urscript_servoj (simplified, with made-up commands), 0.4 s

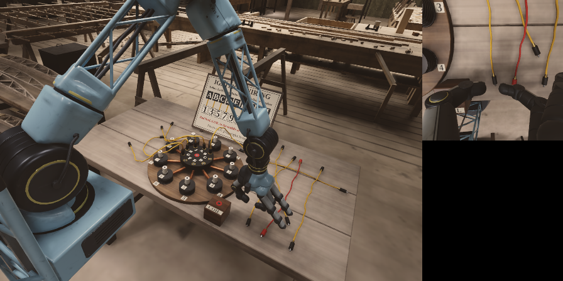R joints 12 44 -32 123 63 25 3, 498 -341 944, 8 -3 -100, -13 -99 2, 23, tips 0 -24 158, 30 124 157, 0 22 160, -30 125 157. Torso joints 644. Base. Camera -123 -454 1621, 75 35 -56, 46 -88 6
servoj([0.2110, 0.7689, -0.5511, 2.1469, 1.1020, 0.4431, 0.0441])
rq_move(216)
set_thumb([0.000, -0.024, 0.158])
set_index([0.030, 0.124, 0.157])
set_middle([0.000, 0.022, 0.160])
set_ring([-0.030, 0.125, 0.157])
set_torso([0.644])
set_base([0.000, 0.000, 0.0000])

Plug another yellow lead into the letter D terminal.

servoj([0.1332, 0.8366, -0.6195, 2.1160, 1.0190, 0.4347, 0.1348])
set_index([0.030, 0.125, 0.157])
set_middle([0.000, 0.023, 0.160])
set_ring([-0.030, 0.124, 0.157])
